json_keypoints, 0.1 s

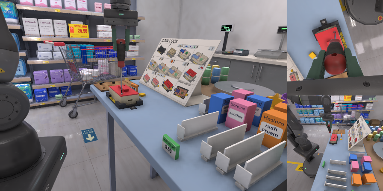R 379 186 229, 0 -1 -100, -100 -9 1, 31. Base. Camera 370 -440 266, 14 93 -33, 99 -14 3
{"arm": {"points": [379.4, 187.4, 349.3, 404.4, 188.0, 229.2, 353.4, 183.3, 229.4]}, "base": [0.0, 0.0, 0.000]}

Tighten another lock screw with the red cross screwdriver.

{"arm": {"points": [378.6, 187.9, 348.9, 387.2, 192.0, 228.8, 370.9, 180.4, 229.0]}, "base": [-0.3, 0.2, 0.000]}
